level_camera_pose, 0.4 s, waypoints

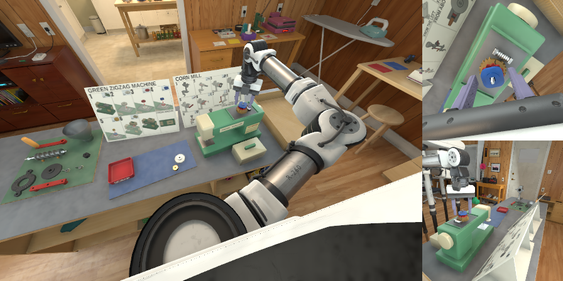R 153 431 544, -1 100 0, 93 1 -37, 56. Base. Camera 672, 0 80 60, 100 0 0
R538608386499600500593501463056 B500500500

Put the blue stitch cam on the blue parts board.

R538607386499600500593501463032
